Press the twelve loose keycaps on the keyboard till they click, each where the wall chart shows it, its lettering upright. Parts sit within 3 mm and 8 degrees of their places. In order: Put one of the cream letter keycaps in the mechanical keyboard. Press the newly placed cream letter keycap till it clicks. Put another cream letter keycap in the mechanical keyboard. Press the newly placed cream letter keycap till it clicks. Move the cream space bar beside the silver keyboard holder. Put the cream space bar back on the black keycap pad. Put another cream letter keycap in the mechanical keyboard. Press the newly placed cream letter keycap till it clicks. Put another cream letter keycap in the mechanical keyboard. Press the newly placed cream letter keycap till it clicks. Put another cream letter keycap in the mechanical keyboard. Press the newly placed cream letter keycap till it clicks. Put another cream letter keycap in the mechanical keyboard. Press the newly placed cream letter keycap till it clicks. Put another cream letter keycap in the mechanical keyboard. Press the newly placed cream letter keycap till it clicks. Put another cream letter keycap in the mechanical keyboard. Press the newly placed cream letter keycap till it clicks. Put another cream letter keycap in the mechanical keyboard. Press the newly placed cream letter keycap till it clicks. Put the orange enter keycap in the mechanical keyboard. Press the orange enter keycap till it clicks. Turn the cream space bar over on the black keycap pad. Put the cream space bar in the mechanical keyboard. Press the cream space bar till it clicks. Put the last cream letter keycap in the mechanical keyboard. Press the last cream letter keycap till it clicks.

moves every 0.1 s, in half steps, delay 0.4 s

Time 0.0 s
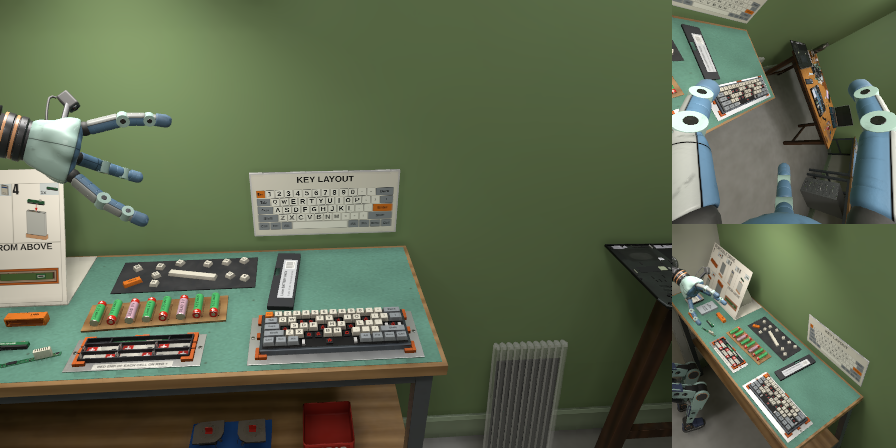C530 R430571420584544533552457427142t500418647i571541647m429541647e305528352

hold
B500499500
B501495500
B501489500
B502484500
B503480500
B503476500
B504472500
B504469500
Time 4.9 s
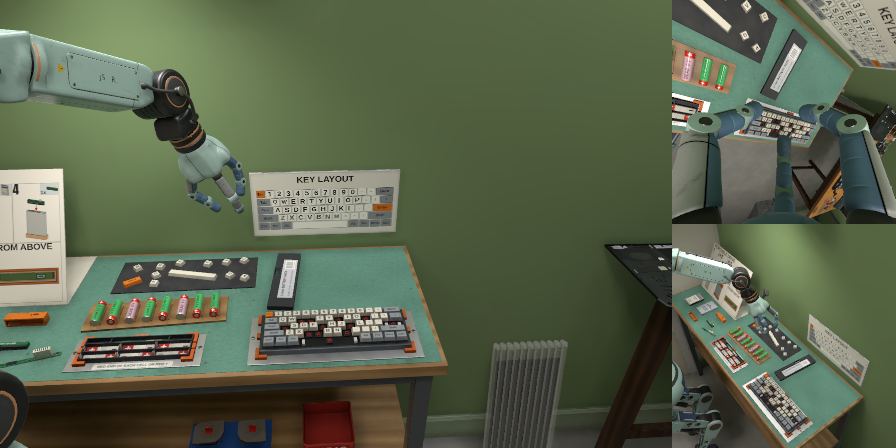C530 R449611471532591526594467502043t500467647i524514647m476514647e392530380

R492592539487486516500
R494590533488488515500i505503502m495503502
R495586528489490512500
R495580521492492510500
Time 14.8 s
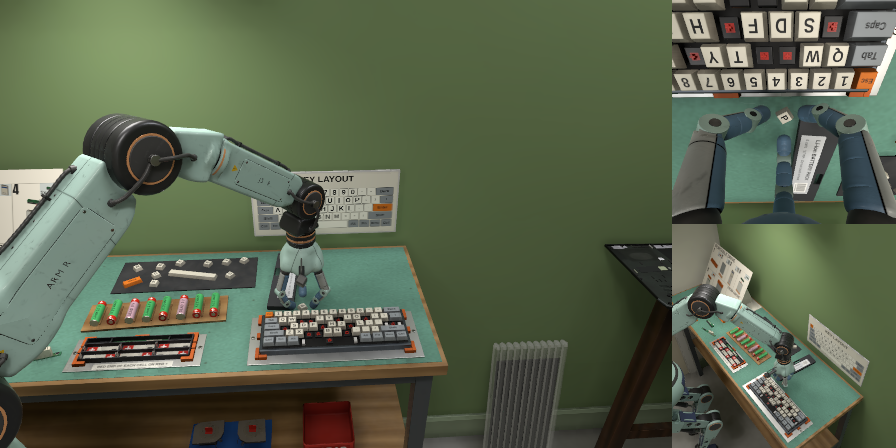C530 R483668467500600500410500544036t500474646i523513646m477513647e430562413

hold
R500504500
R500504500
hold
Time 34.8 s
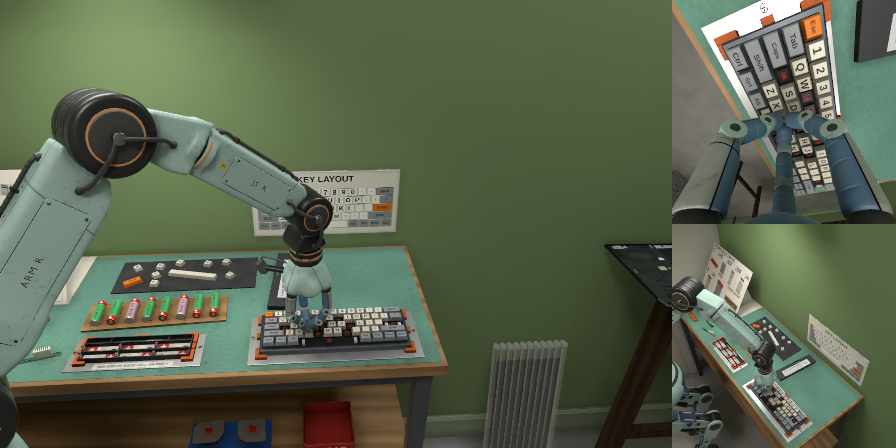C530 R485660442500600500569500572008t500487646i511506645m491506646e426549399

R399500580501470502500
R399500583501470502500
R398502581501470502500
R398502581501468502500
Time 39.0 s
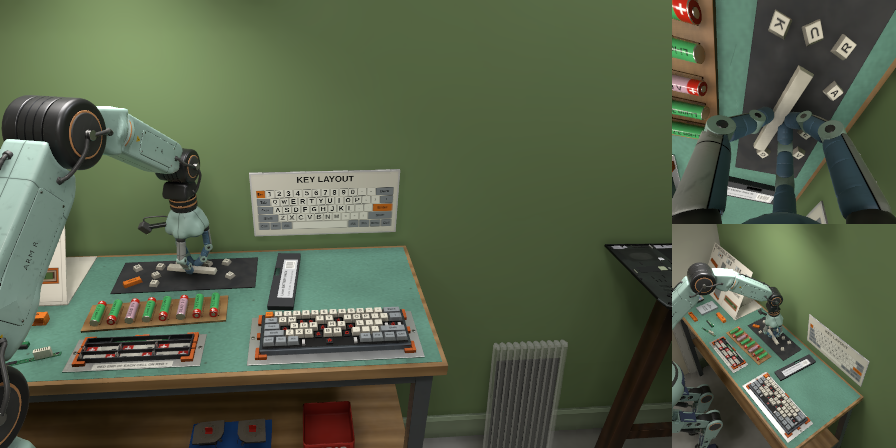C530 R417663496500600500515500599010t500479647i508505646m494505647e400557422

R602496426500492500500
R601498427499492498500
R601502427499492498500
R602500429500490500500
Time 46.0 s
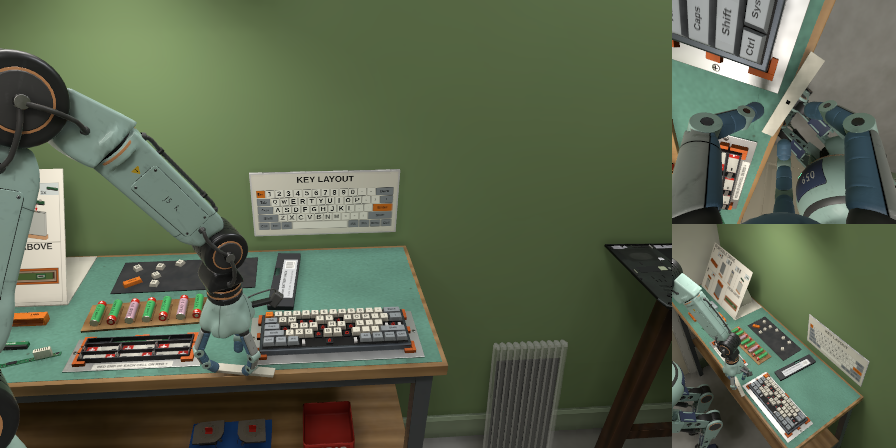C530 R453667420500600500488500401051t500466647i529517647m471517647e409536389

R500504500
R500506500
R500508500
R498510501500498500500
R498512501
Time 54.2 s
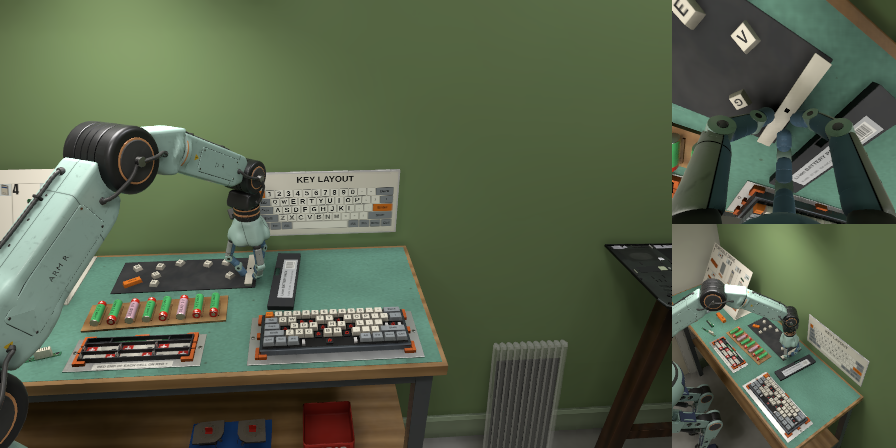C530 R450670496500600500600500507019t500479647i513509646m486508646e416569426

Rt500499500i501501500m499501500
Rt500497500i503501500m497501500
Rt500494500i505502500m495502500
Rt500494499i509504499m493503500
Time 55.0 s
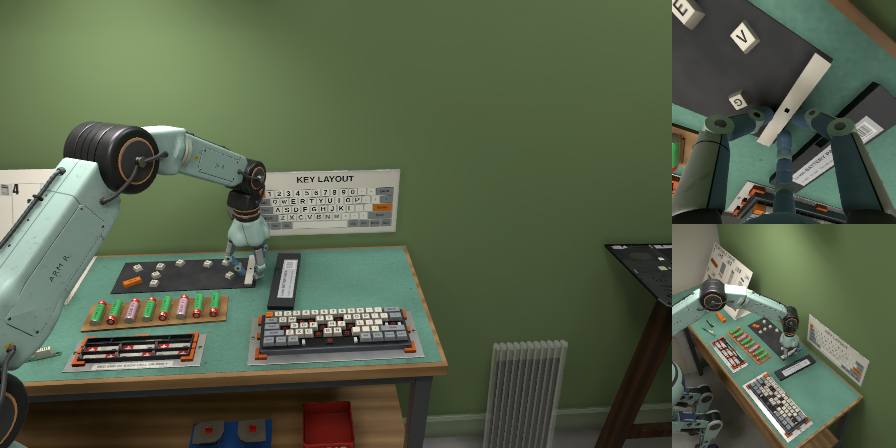C530 R451670496500600500600500506025t500477647i515510647m483510646e416569426

Rt500501500i499500500
Rt500504499i495497498m505497498
Rt500501500i499500500m500501500
Rm499501500
Rm498501501
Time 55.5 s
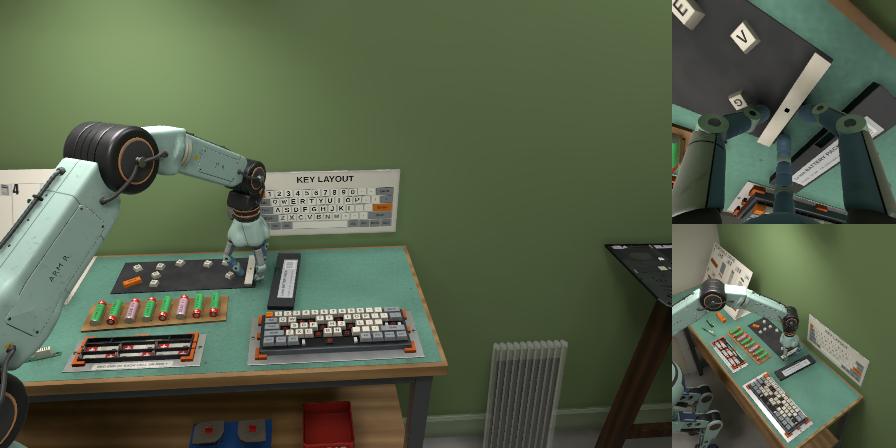C530 R450670496500600500600500506036t500473647i523513647m478513647e416569426

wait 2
R497484499i502501500m499500500
R490468499500496500500
R462472497500488500500i501500500
R435486496500482500500
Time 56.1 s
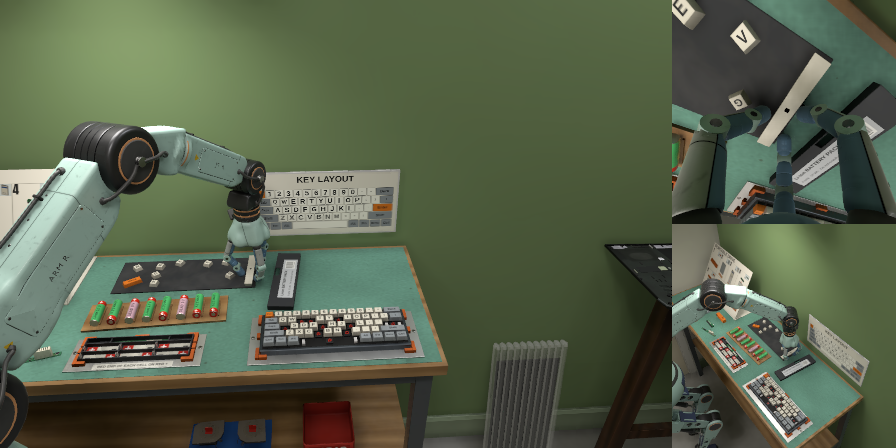C530 R450670496500600500600500506034t500475646i521513646m478513647e416569426

R437502496500484500500
R456514496500490500500
R482512498
R494504499
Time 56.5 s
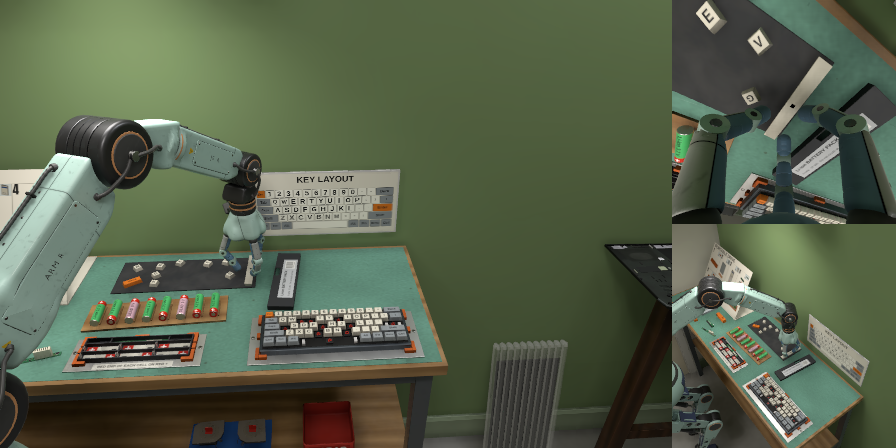C530 R447666496500600500599500511036t500475646i523513646m478513647e414565424

R500500500
hold
R501500502500498500500t500505500i496498500m504498500
R500508500
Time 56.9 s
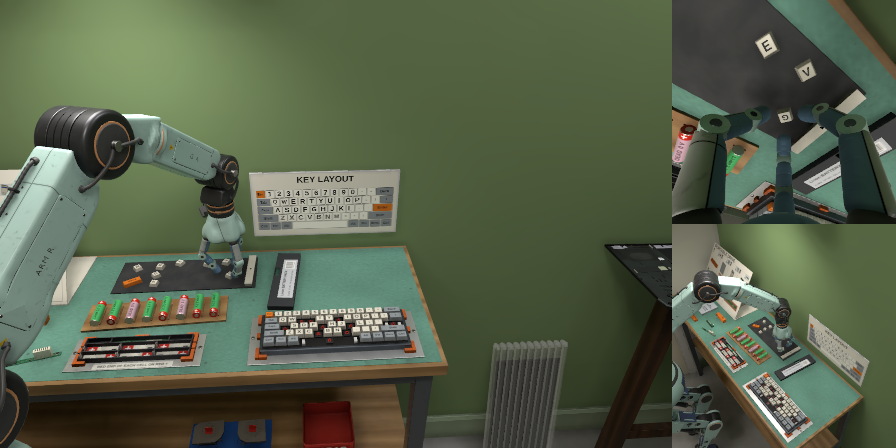C530 R437667495500600500598499519036t500475646i523513646m478513647e409562424

R500514500500498500500t500505500i496498500m504498500
R500514500t500505500i496498500m504497500
R500512500500498500500t500505500i496498500m504497500
Rt500505500i496498500m504497500
R500502500t500505500i496497500m505498500
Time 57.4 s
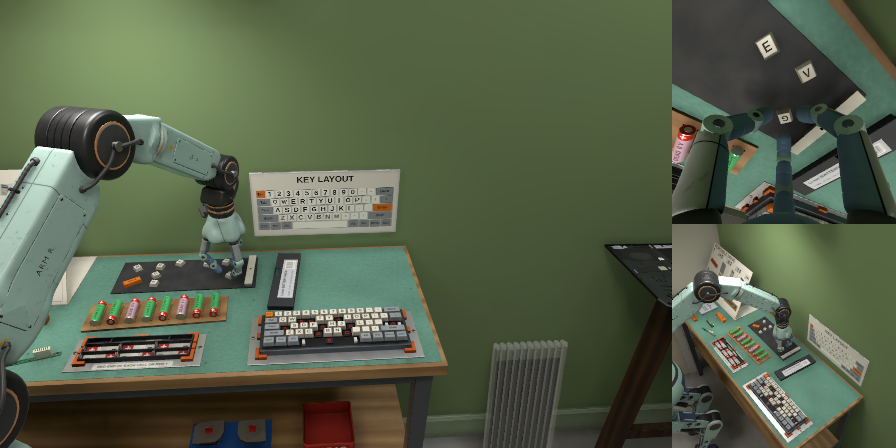C530 R437668495500600500598500520030t500478647i520512646m480511647e409563424

Rt500505500i496497500m505498500
R500502500t500501500i499499500m501500500
Rt500503498i495497497m505497497
hold
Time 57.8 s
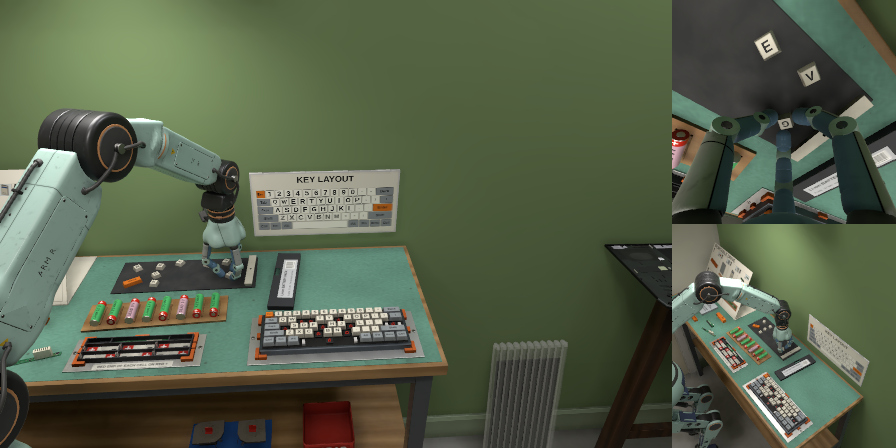C530 R437670495500600500598500521019t500484647i516509647m484508647e409564425

hold
Ri497498498m504498498
R500496500
R500480500
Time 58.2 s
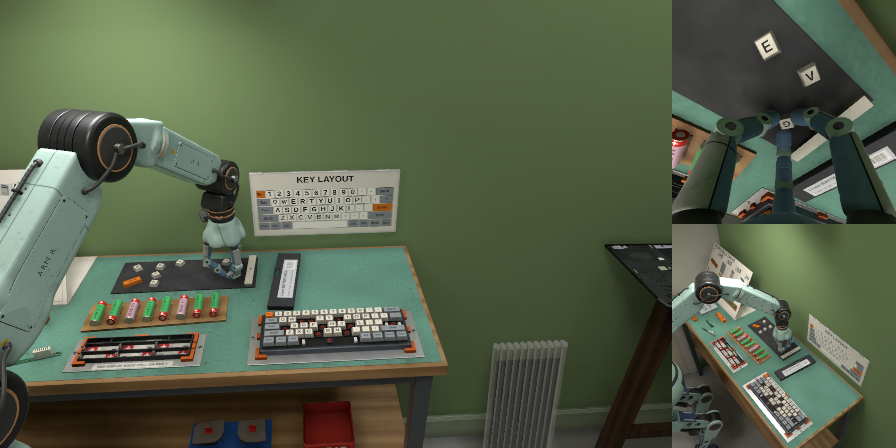C530 R437670495500600500598500521015t500486647i514508647m487508647e409564425

R505462497500496500500
R523442480500482500500
R542434462500466500500
R554446451498448501500
R557468449498436501500
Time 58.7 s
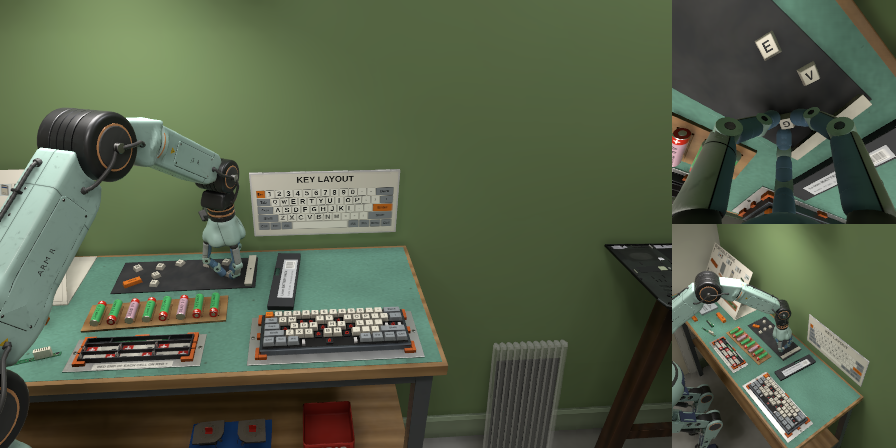C530 R437668495500600500598500521015t500486646i514509646m487508646e409563424

R555484453500432500500
R554490454500430500500
R552494453498428501500
R552496453500428500500
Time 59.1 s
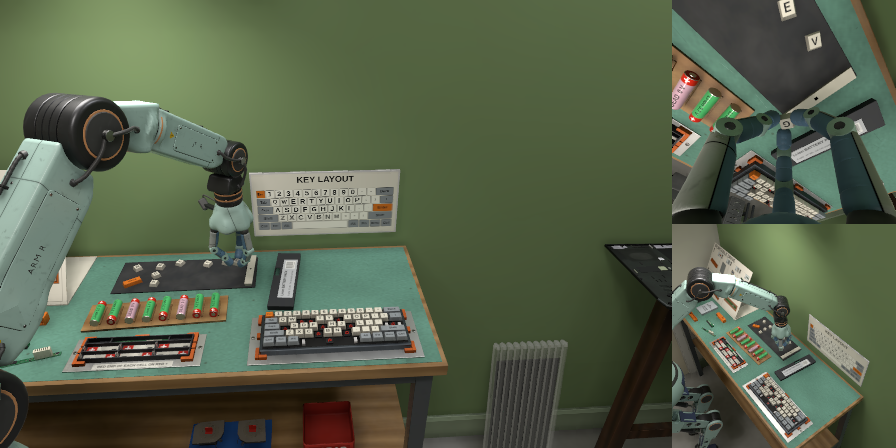C530 R445656488500600500589500545015t500486646i514509646m487508646e411556417

R552498455500430500500
R552500453499430498500m503497499
R551500454499432498500
R552500453500430500500
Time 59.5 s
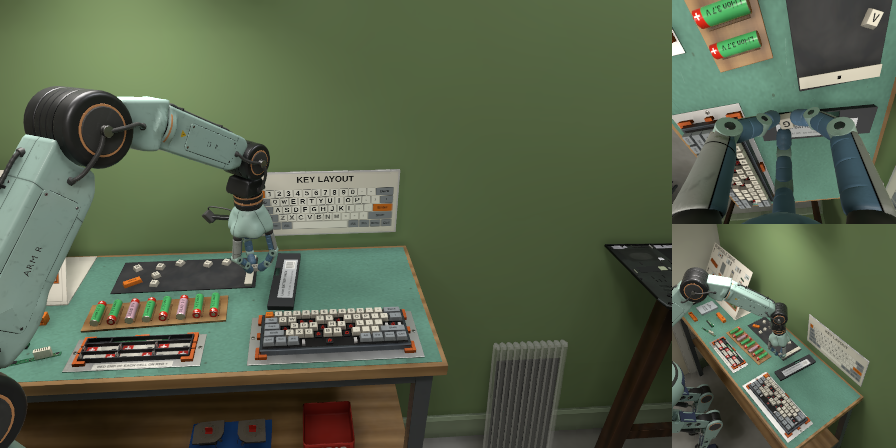C530 R457653477500600500554500584015t500486646i514509646m487508646e415552412

R554502454500428500500
R554504454500430500500
R554504454500430500500
R556508450500430500500
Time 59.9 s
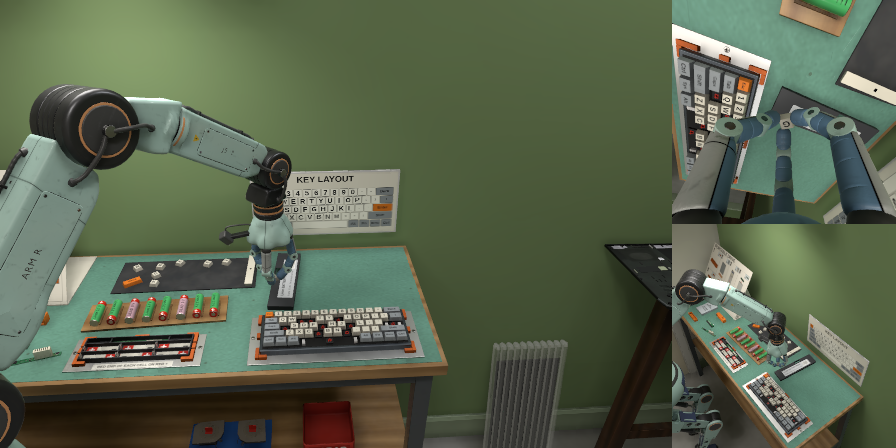C530 R468653467500600500505500600015t500486646i514509646m486507647e419551408

R565516442499438498500
R566526441499452498500
R549534458500470500500
R524538479500488500500
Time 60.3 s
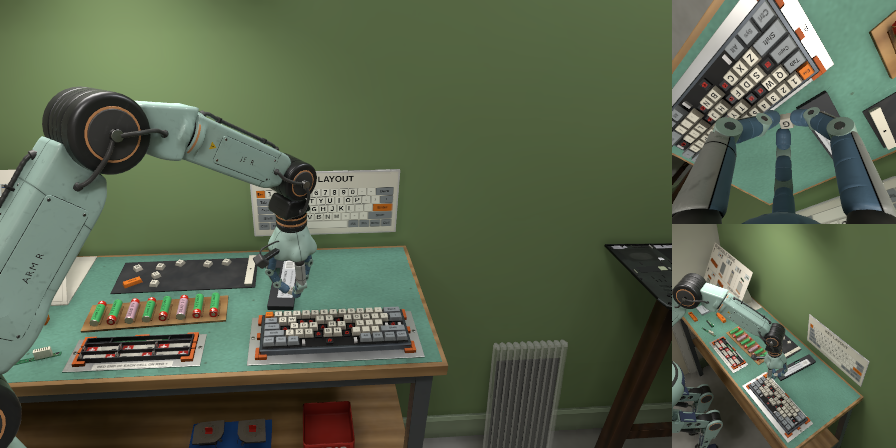C530 R480654457500600501453499588015t500486646i514509646m486507647e424551404

R509528492499496498500
R502514499
hold
Ri497497499m504498498
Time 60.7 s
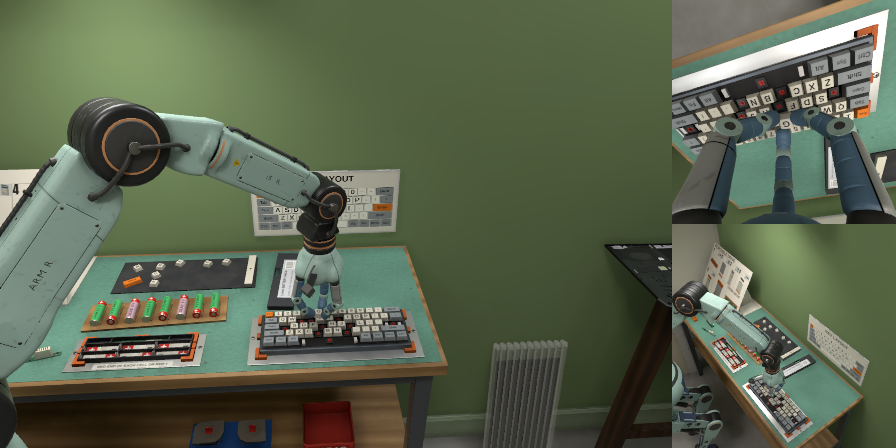C530 R493659445500600500424499565015t500486646i514509646m486507647e432554402

hold
hold
R498500501500498500500
R499498503500494500500
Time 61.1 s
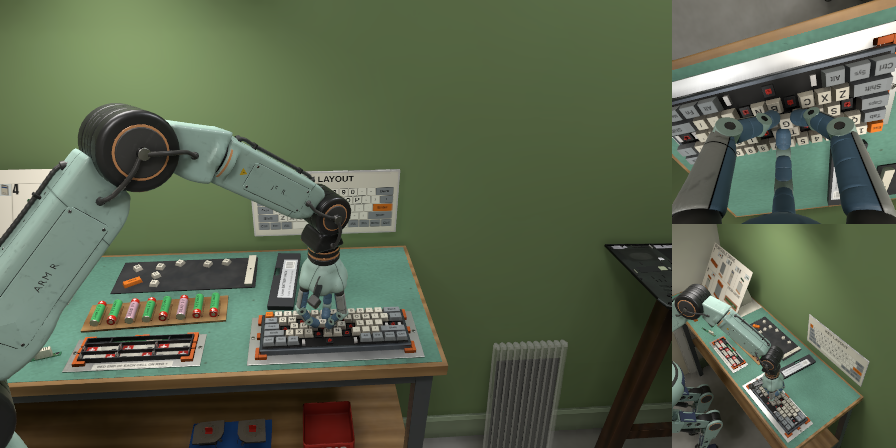C530 R495663444500600500423500564015t500486646i514509646m486507647e433555402

hold
R500500500
hold
hold
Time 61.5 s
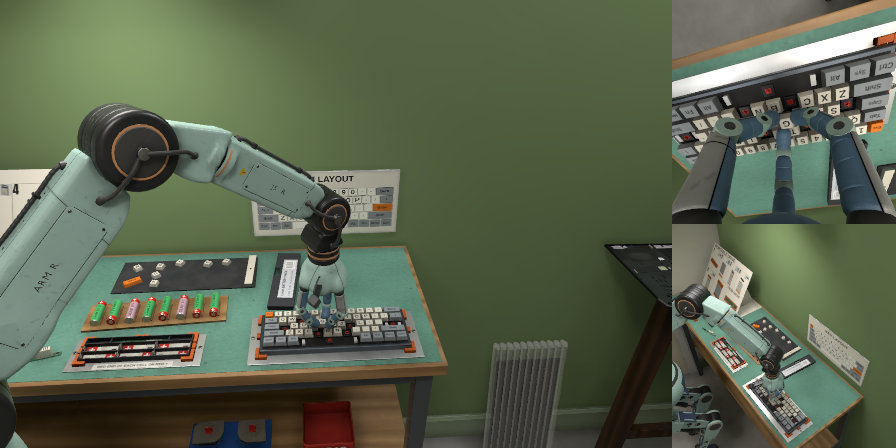C530 R494663445500600500423500563015t500486646i515508647m487507647e433555402

Rt500502499i498498499m503498498
Rt500501500i499499500m501499500
Rt500499500i501501500m499501500
Rt500497500i503502500m497502500
hold
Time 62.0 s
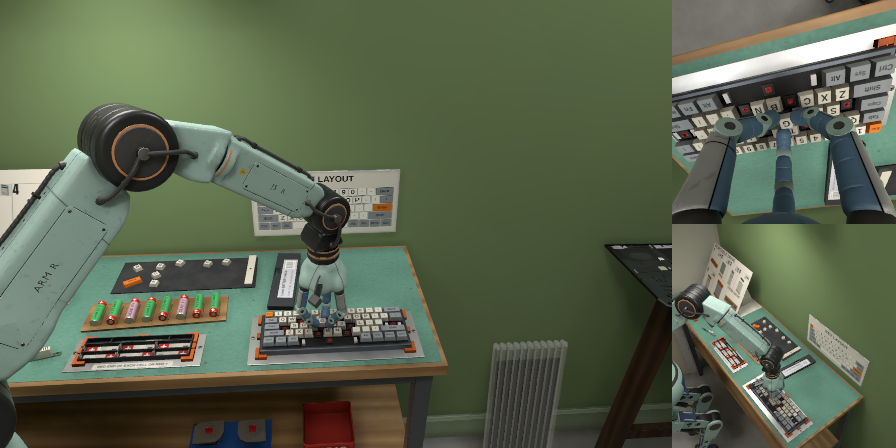C530 R494663445500600500421500562015t500486646i515508647m487507647e433555402

Rt500497500m498501500
Ri499500500
hold
Rt500499500
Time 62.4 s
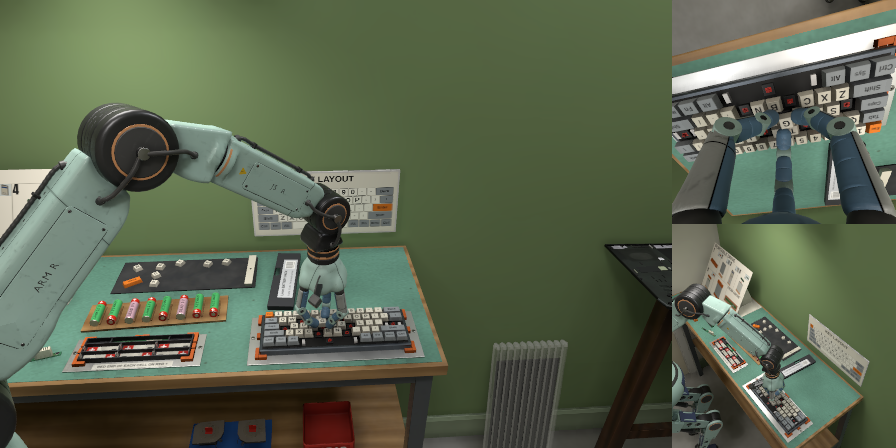C530 R494663445500600500421500562018t500484647i516509647m486508647e433555402

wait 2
R500498500t500505500i496497500m505498500
R500494500
R498496501t500505500i495497500m505497500
Rt500505500i495497500m505497500
R497500502t500505500i495497500m505497500
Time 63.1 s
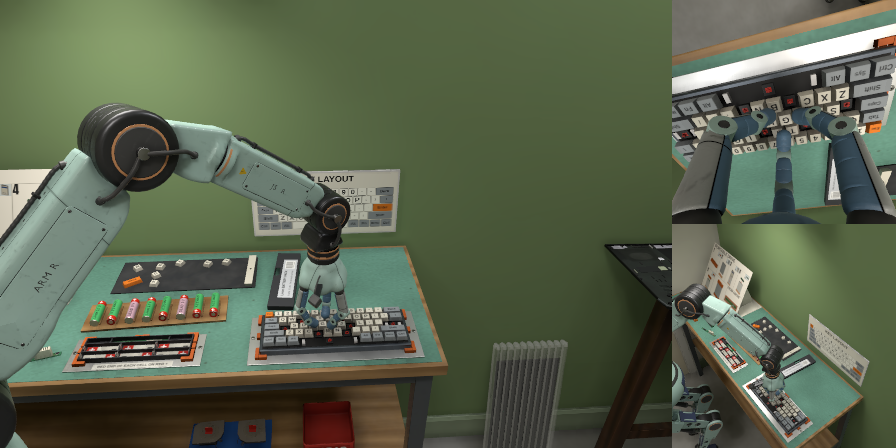C530 R494663445500600500421500562021t500481647i516509647m484509647e433555402

R497502502t500505500i495497500m505497500
Rt500505500i495497500m505497500
R500504500t500505500i495497500m504497500
R500510500t500503498i495497497m505497497
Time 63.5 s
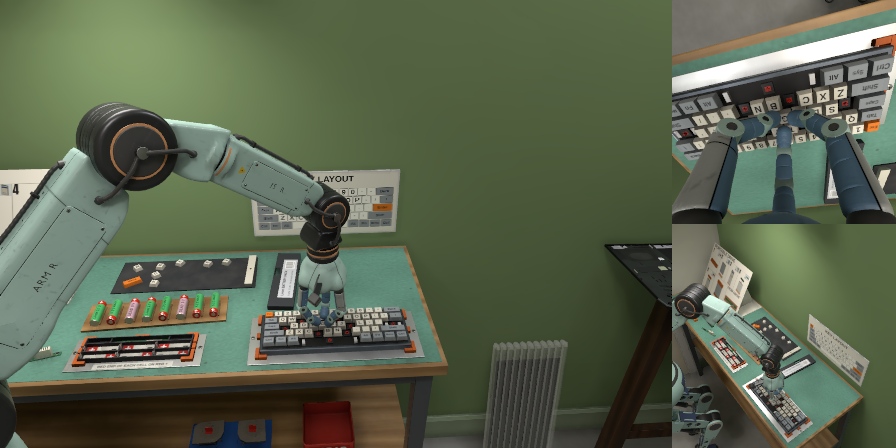C530 R494662445500600500421500562008t500488647i511506647m490506647e433555402

R500518500t500505497i493496496m507496496
R502524499t500506497i493496496m507496496
R502528499t500508497i490495495m510495495
R502528499
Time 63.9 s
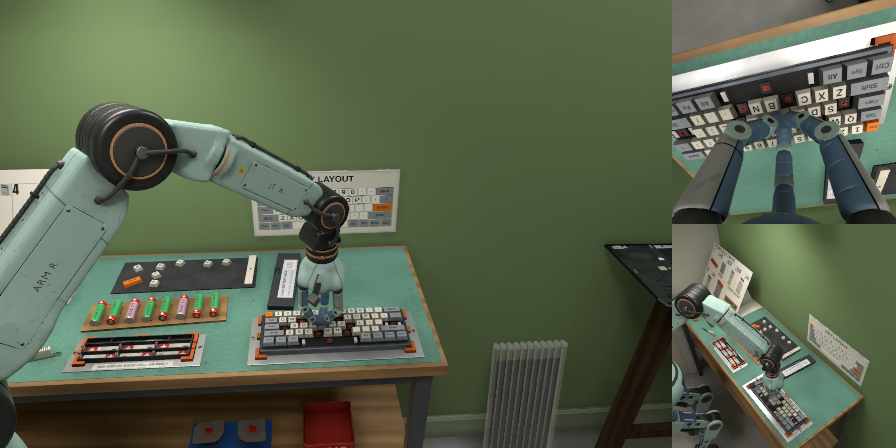C530 R494662445500600500421500562000t500492648i507504648m493504648e433555402

hold
hold
R500510500t500505497i493496496m507496496
R497492502t500495499i502502499m497501499
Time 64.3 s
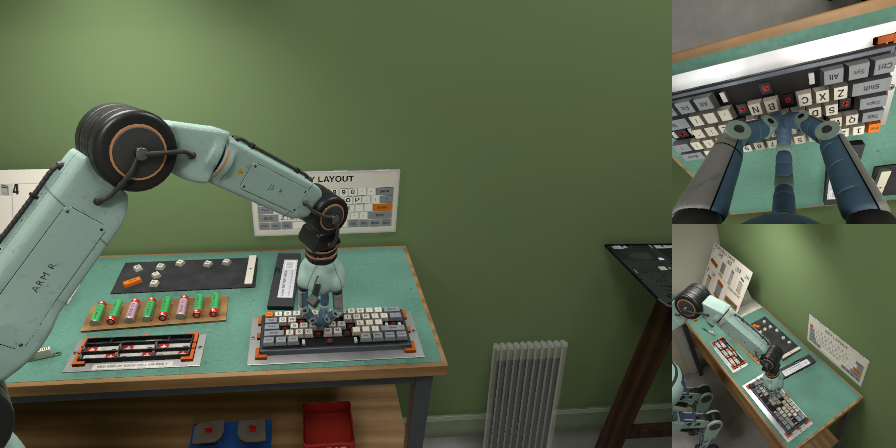C530 R494663445501600500421501562000t500493647i506503647m494504647e433555403

R478468515501498502500t500485500i512508500m487507500
R454448531500494500500t500483500i515509500m484509500
R427456549500486500500t500487500
R411474565500480500500i508504500
R403488570500470500500
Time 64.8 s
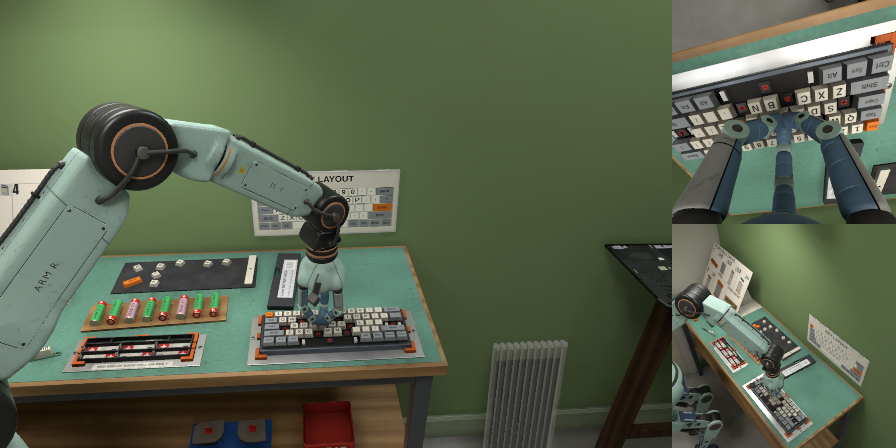C530 R493662446500600500421500562002t500490646i508504646m493504646e433555402

R402494569500462500500
R400498570501460502500
R403500568499460503500
R403500570499458503500
